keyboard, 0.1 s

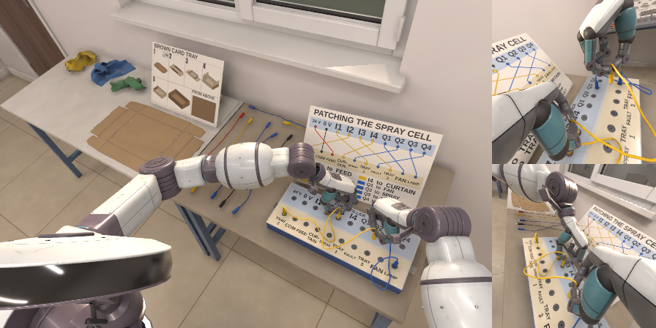R 253 935 444, -18 98 -7, -20 3 98, 0, tips 24 45 134, 28 65 136, 9 56 78. L 174 1001 557, 1 96 -29, -98 -6 -21, 0, tips 25 -45 134, 28 -65 136, 9 -56 79. Base. Camera 1084, -11 78 62, 99 14 0

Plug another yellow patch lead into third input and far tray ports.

L> f2 i3 j1
